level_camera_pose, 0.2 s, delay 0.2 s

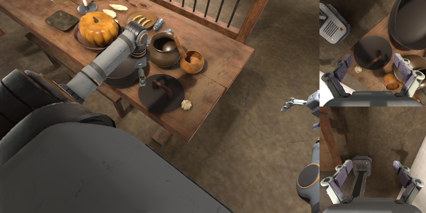R 530 604 267, 0 100 0, 79 0 -61, 106. L -92 628 499, -5 100 3, -25 -4 97, 106. Camera 839, 0 88 47, 100 0 0
R632651317500600500579500439106 L477657375495600503475496597106

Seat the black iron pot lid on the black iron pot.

L490662378494600507512493599103
